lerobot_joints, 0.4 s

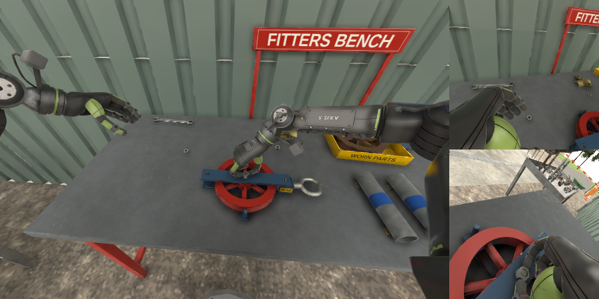R joints 105 43 -116 95 -43 54 113, 452 -122 60, -1 1 -100, -15 99 1, 11, tips 19 29 107, 19 64 108, 6 45 62, -10 43 55, -22 42 50. L joints 66 53 -34 92 95 -75 34, 534 210 240, -13 -66 -74, -98 20 -1, 61, tips 15 -9 125, 21 -85 126, 4 -85 125, -12 -85 122, -27 -87 109. Torso joints 380. Base. Head -7 42. Camera 106 -10 496, 74 -9 -67, -12 -99 0
{"right_j1.pos": 105.4, "right_j2.pos": 42.8, "right_j3.pos": -116.5, "right_j4.pos": 94.9, "right_j5.pos": -43.4, "right_j6.pos": 53.6, "right_j7.pos": 112.9, "right_grip.pos": 11, "right_thumb_x.pos": 18.7, "right_thumb_y.pos": 28.9, "right_thumb_z.pos": 107.1, "right_index_x.pos": 19.4, "right_index_y.pos": 63.9, "right_index_z.pos": 107.8, "right_middle_x.pos": 6.2, "right_middle_y.pos": 45.5, "right_middle_z.pos": 62.4, "right_ring_x.pos": -10.4, "right_ring_y.pos": 43.3, "right_ring_z.pos": 55.4, "right_little_x.pos": -22.1, "right_little_y.pos": 42.2, "right_little_z.pos": 50.5, "left_j1.pos": 65.7, "left_j2.pos": 52.5, "left_j3.pos": -34.5, "left_j4.pos": 92.2, "left_j5.pos": 95.1, "left_j6.pos": -74.8, "left_j7.pos": 34.5, "left_grip.pos": 64, "left_thumb_x.pos": 14.8, "left_thumb_y.pos": -8.7, "left_thumb_z.pos": 124.6, "left_index_x.pos": 21.1, "left_index_y.pos": -84.6, "left_index_z.pos": 125.6, "left_middle_x.pos": 3.9, "left_middle_y.pos": -84.9, "left_middle_z.pos": 125.2, "left_ring_x.pos": -12.3, "left_ring_y.pos": -84.8, "left_ring_z.pos": 121.9, "left_little_x.pos": -27.3, "left_little_y.pos": -87.0, "left_little_z.pos": 109.1, "t1.pos": 380.1, "forward.pos": 0.0, "left.pos": 0.0, "turn_left.pos": 0.0, "pan.pos": -7.0, "tilt.pos": 41.8}

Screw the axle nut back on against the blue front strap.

{"right_j1.pos": 99.8, "right_j2.pos": 30.2, "right_j3.pos": -110.8, "right_j4.pos": 77.1, "right_j5.pos": -39.9, "right_j6.pos": 83.3, "right_j7.pos": 76.6, "right_grip.pos": 13, "right_thumb_x.pos": 17.7, "right_thumb_y.pos": 27.7, "right_thumb_z.pos": 106.9, "right_index_x.pos": 18.3, "right_index_y.pos": 65.9, "right_index_z.pos": 107.9, "right_middle_x.pos": 6.2, "right_middle_y.pos": 44.5, "right_middle_z.pos": 68.4, "right_ring_x.pos": -10.4, "right_ring_y.pos": 41.3, "right_ring_z.pos": 59.5, "right_little_x.pos": -22.1, "right_little_y.pos": 41.2, "right_little_z.pos": 53.5, "left_j1.pos": 65.9, "left_j2.pos": 52.5, "left_j3.pos": -34.5, "left_j4.pos": 92.2, "left_j5.pos": 95.1, "left_j6.pos": -74.9, "left_j7.pos": 34.5, "left_grip.pos": 64, "left_thumb_x.pos": 14.9, "left_thumb_y.pos": -8.7, "left_thumb_z.pos": 124.6, "left_index_x.pos": 21.1, "left_index_y.pos": -84.4, "left_index_z.pos": 125.6, "left_middle_x.pos": 3.9, "left_middle_y.pos": -85.2, "left_middle_z.pos": 125.4, "left_ring_x.pos": -12.3, "left_ring_y.pos": -85.4, "left_ring_z.pos": 122.1, "left_little_x.pos": -27.2, "left_little_y.pos": -86.4, "left_little_z.pos": 109.2, "t1.pos": 379.0, "forward.pos": 0.0, "left.pos": 0.0, "turn_left.pos": 0.0, "pan.pos": -7.0, "tilt.pos": 41.9}
